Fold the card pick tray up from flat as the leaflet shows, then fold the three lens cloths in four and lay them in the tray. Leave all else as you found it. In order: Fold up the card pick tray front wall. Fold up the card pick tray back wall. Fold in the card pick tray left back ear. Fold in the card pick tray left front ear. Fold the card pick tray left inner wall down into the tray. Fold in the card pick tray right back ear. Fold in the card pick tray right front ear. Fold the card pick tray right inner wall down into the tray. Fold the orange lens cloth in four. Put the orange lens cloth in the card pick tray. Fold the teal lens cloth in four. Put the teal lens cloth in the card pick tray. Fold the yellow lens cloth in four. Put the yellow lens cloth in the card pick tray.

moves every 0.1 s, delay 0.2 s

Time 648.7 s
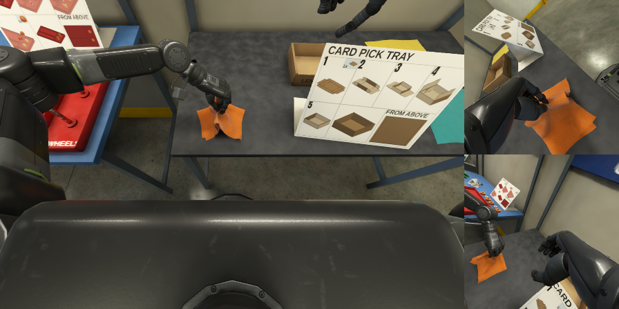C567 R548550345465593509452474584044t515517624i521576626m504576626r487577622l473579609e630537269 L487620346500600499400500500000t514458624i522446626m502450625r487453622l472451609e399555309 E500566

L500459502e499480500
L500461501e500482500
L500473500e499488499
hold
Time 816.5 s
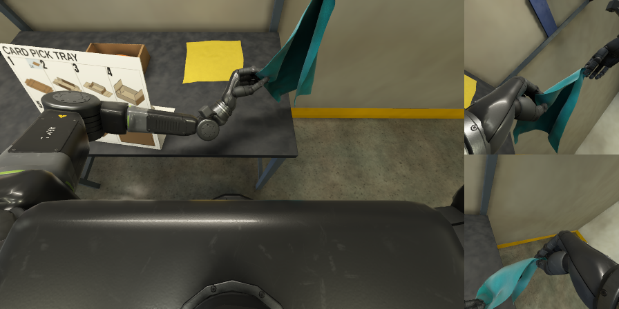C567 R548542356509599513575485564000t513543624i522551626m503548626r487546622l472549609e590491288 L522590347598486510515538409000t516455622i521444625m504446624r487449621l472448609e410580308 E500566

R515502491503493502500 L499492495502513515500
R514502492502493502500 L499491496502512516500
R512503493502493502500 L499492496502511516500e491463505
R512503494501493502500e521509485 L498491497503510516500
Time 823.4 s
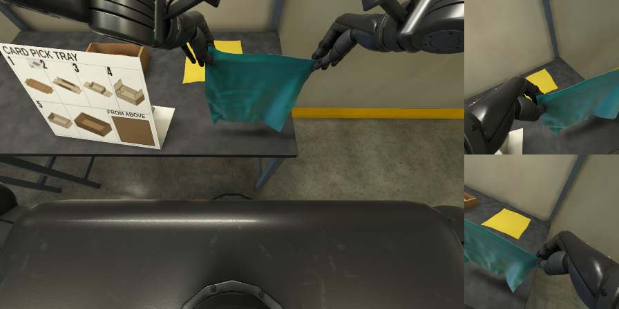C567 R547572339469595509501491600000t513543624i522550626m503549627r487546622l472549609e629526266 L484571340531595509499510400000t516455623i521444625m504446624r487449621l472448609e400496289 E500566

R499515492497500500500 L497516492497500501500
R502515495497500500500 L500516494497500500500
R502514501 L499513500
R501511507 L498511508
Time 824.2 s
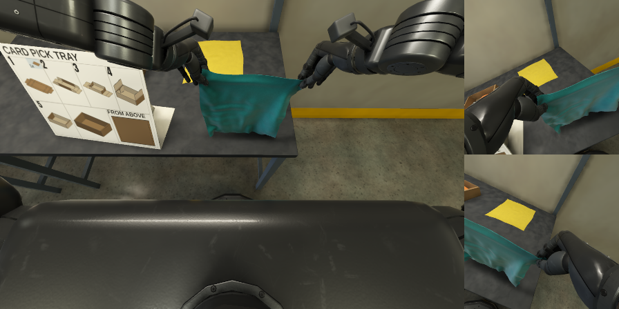C567 R544583337470595503501497600000t513543624i523550626m503549627r487546622l472549609e627526272 L480582338529596503499503400000t517455623i521444625m504446624r487449621l472448609e396504293 E500566

R502511522 L499511522
R502511522 L499511522
R502511522 L499512522
R502512522 L498512523
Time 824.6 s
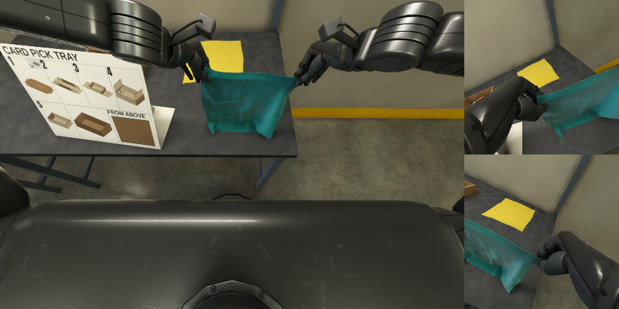C567 R544588344471596503501497600000t513543624i523550626m503549627r487546622l472549609e625528277 L481586345529596502499503400000t517455623i521444625m504446624r487449621l472448609e396510297 E500566

R502512523 L498513523
R502513523 L499513523
R502513524 L499514523e502519511
R502514524 L498515523e503520511
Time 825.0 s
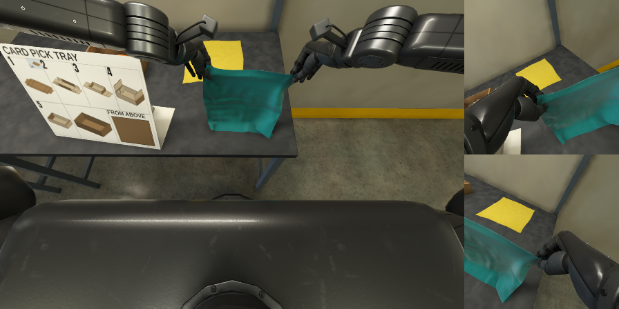C567 R544593353470595503500497600000t513543624i523550626m503549627r487546622l472549609e622529282 L480592353529596502499503400000t517455623i521444625m504446624r487449621l472448609e398514301 E500566

R502515523 L498515524
R501515523 L498515524
R502515522e489503515 L499515523
R502515522 L499516522
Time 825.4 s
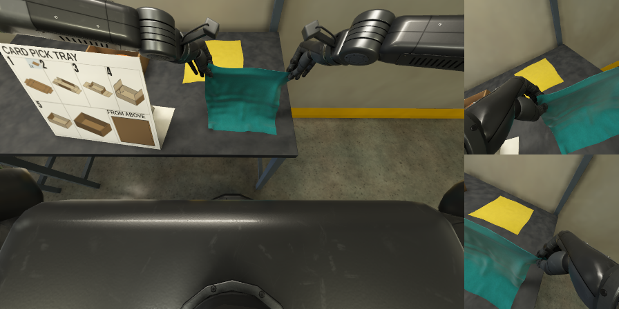C567 R544599361470596503500497600000t513543624i523550626m503549627r487546622l472549609e619531288 L481597362529596502499503400000t517455623i521444625m504446624r487449621l472448609e399520305 E500566

R502516522 L499517521
R502517521 L499517521
R503516521 L499516521
R503515520 L499515521
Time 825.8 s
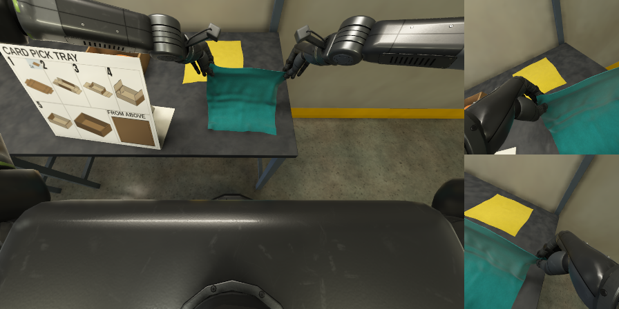C567 R544606370470595503500497600000t513543624i523550626m503549627r487546622l472549609e614533294 L481604370529596502499503400000t517455623i521444625m504446624r487449621l472448609e403525308 E500566

R502515520 L499515520
R502513519 L498514519
R502508512 L498509512
R503503506 L498503506
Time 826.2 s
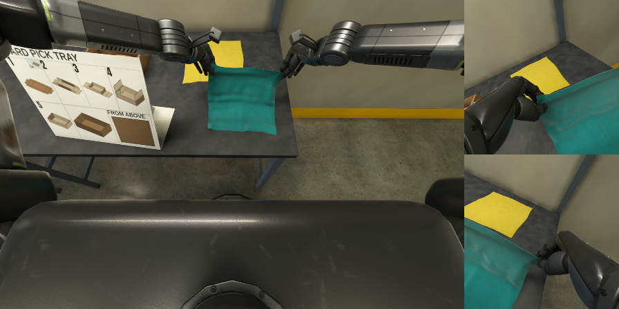C567 R544612377470595503500497600000t513543624i523550626m503549627r487546622l472549609e610536299 L481611378529596502499503400000t517455623i521444625m504446624r487449621l472448609e406530312 E500566

hold
hold
hold
R502498500
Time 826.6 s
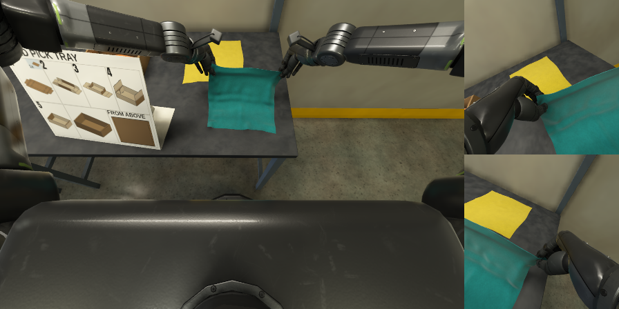C567 R544614380470595503500497600000t513543624i523550626m503549627r487546622l472549609e608538300 L481613380529596503499503400000t517455623i521444625m504446624r487449621l472448609e408533313 E500566

hold
hold
R501498496502500499500 L499499497502500501500
R500497490504501499500e506501495 L499500492504500501500
R498497484505501499500 L499502487505500501500
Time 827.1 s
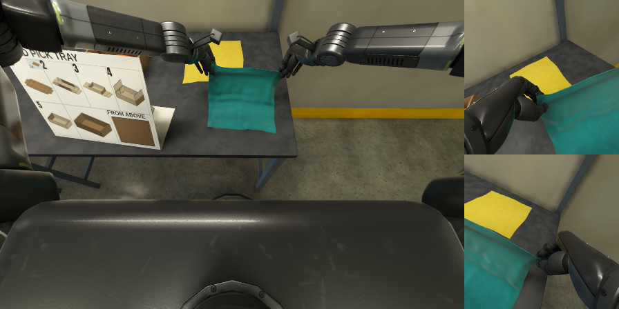C567 R544614380470595503500497600000t513543624i523550626m503549627r487546622l472549609e608538300 L481613380529596503499503400000t517455623i521444625m504446624r487449621l472448609e408533313 E500566

R498497482506501499500 L498502486506500500500
R498499480507501499500 L498503485507500500500
R498502478508501499500 L498504483508501500500
R498504476509502499500 L498505481509501500500
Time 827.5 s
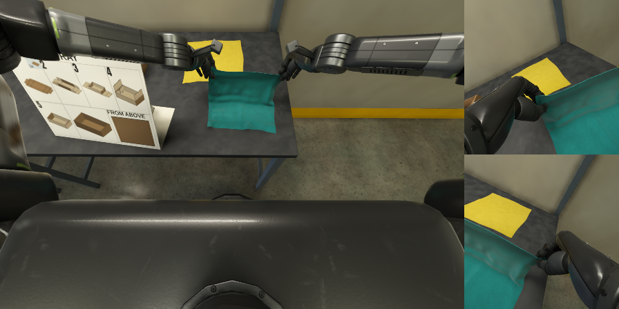C567 R543613374472595510501490600000t513543624i523550626m503549627r487546622l472549609e611539298 L480613376528596509498510401000t517455623i521444625m504446624r487449621l472448609e405535312 E500566

R498505476509502499500 L498506481509501500500
R497506476509501499500 L498507481509501500500
R497508476509501499500e507516490 L498508481509501501500e490516496
R497509475509501499500 L497509480509501501500e492517495
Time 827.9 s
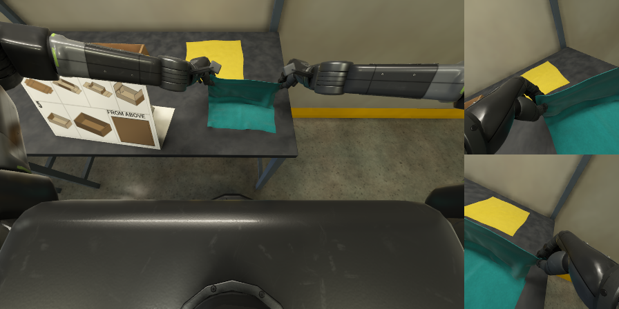C567 R542615366474594521504479598000t513543624i523550626m503549627r487546622l472549609e616546293 L480616370528594520497521402000t517455623i521444625m504446624r487449621l472448609e399541309 E500566

R497509475509502499500 L498510480509501500500e493519495
R497510475509501499500 L498510481509501500500e492521494
R497513475509501498500 L497512481510501500500e493522494
R497514475510501498500 L497513481510501500500
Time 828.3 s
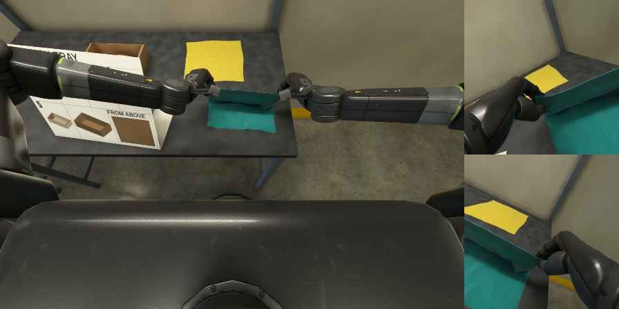C567 R541618358475591533505467594000t513543624i522550626m503549627r487546622l472549609e619552290 L479619363528591530496533406000t516455623i521444625m504446624r487449621l472448609e396548308 E500566

R497514476509502499500 L498514480509501500500
R497514477509502499500 L498514482508501500500
R497515479508501499500 L498514483508501500500
R498517481508501499500 L498515485508501500500
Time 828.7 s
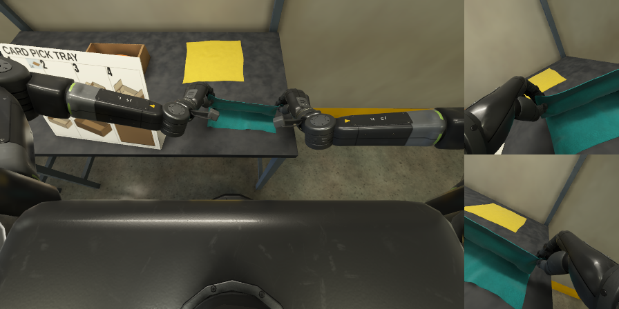C567 R540624349478587544506456589000t513543624i522550626m503549627r487546622l472549609e620560287 L479624356528587541494544410000t516455623i521444625m504446624r487449621l472448609e394557305 E500566

R498517481508501499500 L498516485508501500500e501520496
R498516482508501499500 L498516486508501500500e503518497
R498515485507501499500 L499515488507500499500
R498515487507501499500e492517501 L499514490507500499500
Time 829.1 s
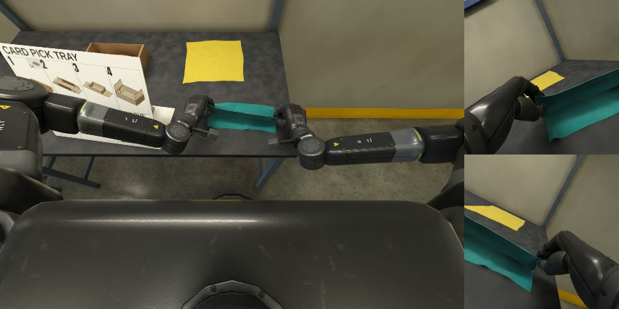C567 R540630342480582554507446584000t513543624i522550626m503549627r487546622l472549609e618569286 L478630351528582550493553416000t516455623i521444625m504446624r487449621l472448609e393565303 E500566

R498515488506501499500e492516502 L498514491507500500500
R499512490505501499500 L498511492505501500500
hold
R500501498501500500500 L500501499501500500500
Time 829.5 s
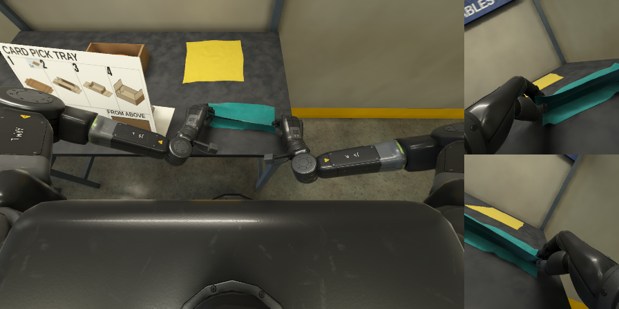C567 R539636338482577561507439579000t513543624i522550626m503549627r487546622l472549609e615576286 L478636348529577557493561421000t516455623i521444625m504446624r487449621l472448609e395572302 E500566

L500499500
hold
hold
hold
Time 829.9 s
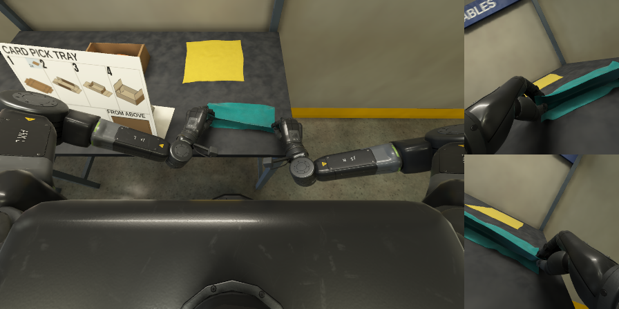C567 R539637337482576562507438578000t513543624i522550626m503549627r487546622l472549609e615578286 L478636347529576558493562422000t516455623i521444625m504446624r487449621l472448609e395574302 E500566

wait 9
R500499500t504516494i497488495r500501500 L499499501t500492497i499507498
R500499501499500500500t503512496i498492497m501496497r500502500l500502501 L498499502t500497499i499505499m500501500r500498500l500497500
R500497502t503500499i499503499m501505498r500508500l499507501 L498498503499500500500t499508501i500497500m500494501r500491500l500492500
R501496501t503499501i500502500m501504499r500506500l500505500 L498498502t499508502i500498500m500496501r500493500l500494500
R502496500t503492501i499510501m501509499r500508500l500510500 L497497501t499514501i500492500m500491500r500491500l500493500
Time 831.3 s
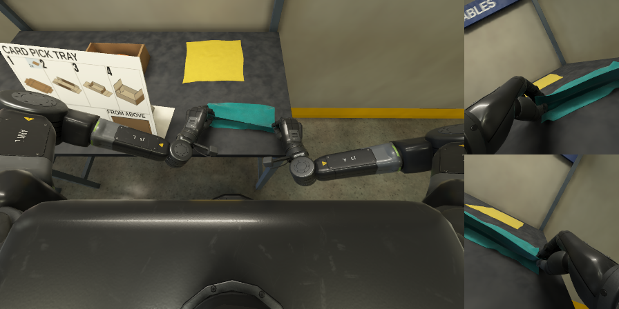C567 R539637337482577562507438578000t512543624i521551626m503549627r487548622l472550609e615578286 L477636348529576558493562422000t516456623i521444625m504446625r487448621l472446609e395574302 E500566

R502496500t502485501i499513499m501513499r501508500l500511500 L497497499t499513501i500491500m500491500r500491500l499490500
R506496499t501483499i499515498m500514499r500513500l500513500 L494497498t500509500l500492500
R509497497t500490499i500508499m500508500r500510500l500508500 L490497497t500504500l500494500e489499491
R513498495t500497500i500502501l501505500 L486498496e484502485
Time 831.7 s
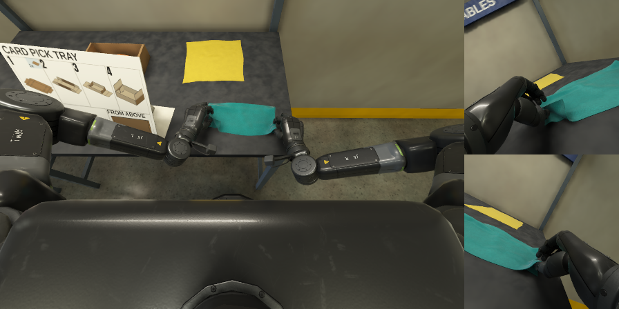C567 R540635338482577562507439579014t515533625i521562626m504561625r488558621l472562609e616577286 L476636348529577557493561421020t515471624i521436625m504435625r487436621l472435609e394573301 E500566

R514498494i501498501 L484498495
R515496494 L484497493
R515494493 L485494493
R512488493 L488488493
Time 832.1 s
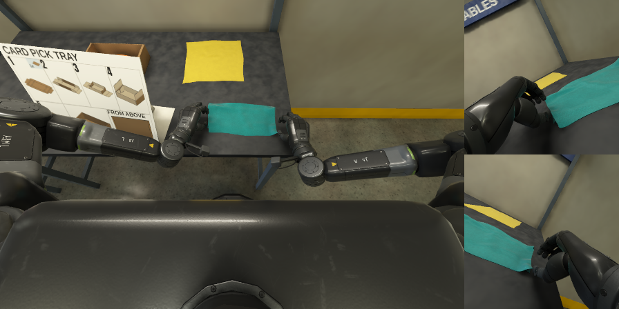C567 R545635336482577562507439579025t515527625i521567626m504567625r487566621l473569609e619574282 L471635347529577557493561421024t515473624i521433625m504433625r487433621l472432609e389573297 E500566

R507484494e509488491 L492484494
R503487496e506490496 L497486496
hold
hold
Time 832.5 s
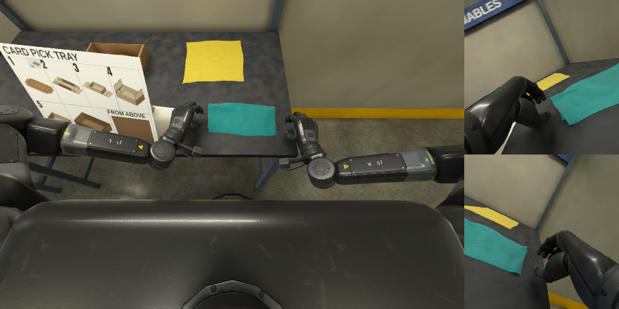C567 R549631334482577562507439579024t515527625i521566626m504567625r487566621l473569609e623571278 L467631344529577557493561421024t515473624i521433625m504433625r487433621l472432609e384570293 E500566

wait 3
R500499500
L500500500
R501500500
hold
hold
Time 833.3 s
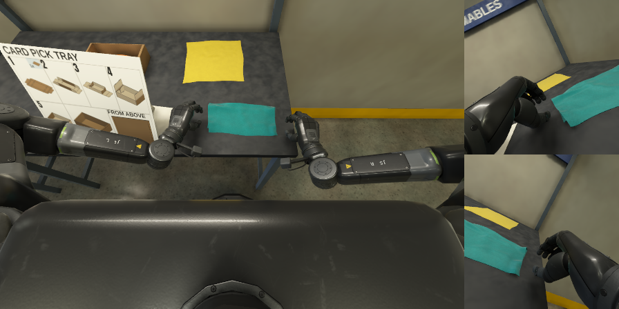C567 R549630334482577562507439579024t515527625i521566626m504567625r487566621l473569609e624569277 L467630344529577557493561421024t515473624i521433625m504433625r487433621l472432609e383569293 E500566

R500499500
R497498504496500500500 L503498502497500501500
R493497510490500499500 L507497505490499502500
R489495516484500499500 L512495508484498503500e510482517
R487495518481500499500 L513495508481498504500e513476521
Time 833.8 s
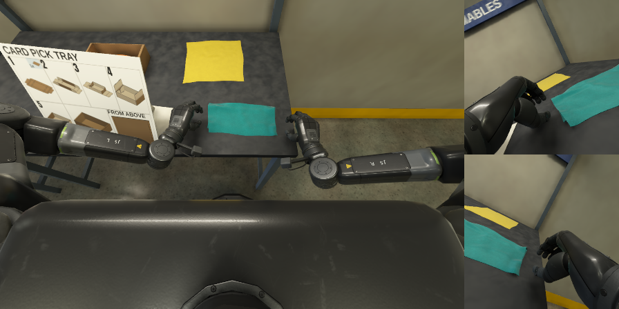C567 R549630334482578560507440579024t515527625i521566626m504567625r487566621l473569609e624569277 L467630344529577556493560421024t515473624i521433625m504433625r487433621l472432609e384569293 E500566

R487495518480500499500 L514495508481499505500
R487496517480500498500 L513496508481499505500
R487495517481500498500 L513496508481498505500
R487495517481500498500e485477526 L513496508481498505500
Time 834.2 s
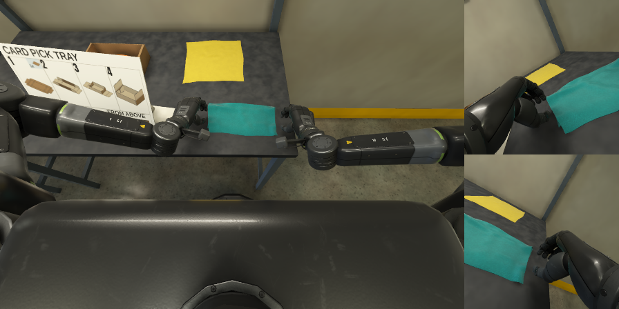C567 R545629339483589541507459591024t515527625i521566626m504567625r487567621l473569609e622563283 L472629347524589538492541409025t515473624i521433625m504433625r487433621l472432609e388561300 E500566

R487496517481500499500 L513495508481498504500
R487496517480500498500 L513496508481498504500
R488497517480500498500 L512497508481498505500e525474517
R487496517480500498500 L513496508481498505500e529475517
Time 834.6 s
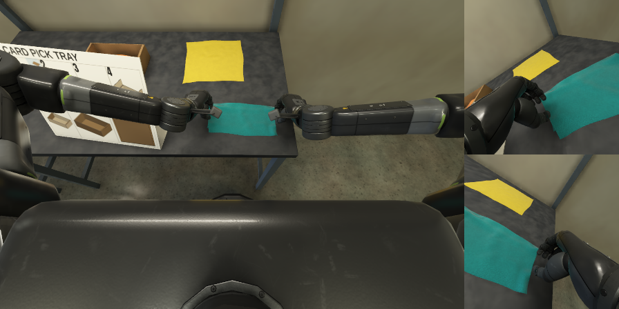C567 R540628346485597517506483598024t515527625i521566626m504567625r487567621l473569609e616556293 L477629349518597515492516402025t515473624i521433625m504433625r487433621l472432609e395553307 E500566

R489502516485500499500 L512501509485499503500e524486513
R491512515492500500500 L509513510e520501510
R495519513 L505520511e514510507
R497518510 L501519511e511512505
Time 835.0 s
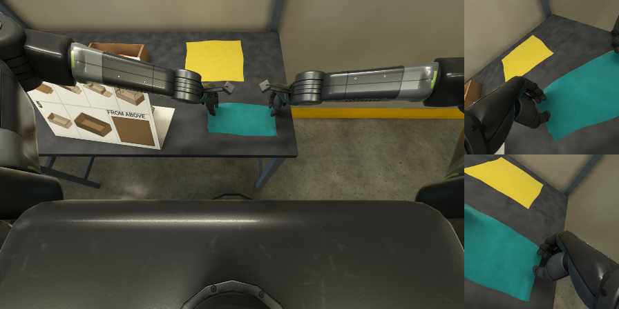C567 R535628351487599493505508600024t515527625i521566626m504567625r487567621l473569609e608549301 L482628352512599491494492400025t515473624i521433625m504433625r487433621l472432609e405544313 E500566

R499512506 L500513510e507510503
R500508504 L499508509e505507502
R500507504 L500506508e505506502
R500506504 L499505509
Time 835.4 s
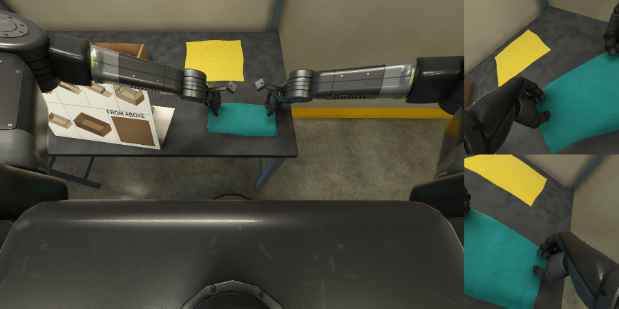C567 R534635356487599490505510599024t515527625i521566626m504567625r487567621l473569609e604552304 L483635356512599489494490401025t515473624i521433625m504433625r487433621l472432609e409548315 E500566

R500504505 L500504509
R500503505 L499502510
R499502504 L500501509
R499501503 L500501508
